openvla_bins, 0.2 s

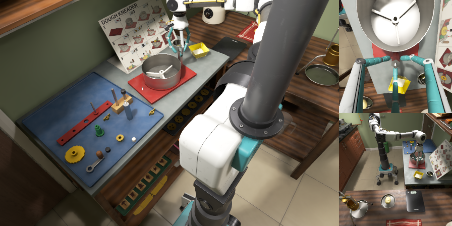R 55 -318 1188, 5 63 77, -18 -76 63, 35, tips 0 -24 199, 21 12 199, -21 12 199. Base. Camera 1677, -5 -63 -78

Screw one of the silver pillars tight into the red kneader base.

127 128 128 124 71 60 51 128 128 128 128 128 128 128 128 128 128 128 128
